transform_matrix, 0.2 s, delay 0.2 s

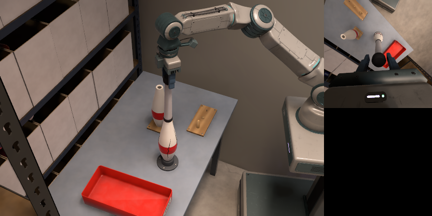R 656 103 491, 0 0 -100, -49 87 0, 50. Base. Camera 530 1067 1325, 11 -70 -71, -99 -15 -1
matrix: -0.871 -0.491 -0.002 0.656 -0.491 0.871 -0.001 0.103 0.002 0.000 -1.000 0.491; gripper: 0.050
base: 0.000 0.000 0.000

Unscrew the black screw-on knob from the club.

matrix: -0.999 0.055 -0.004 0.657 0.055 0.999 -0.004 0.102 0.004 -0.004 -1.000 0.494
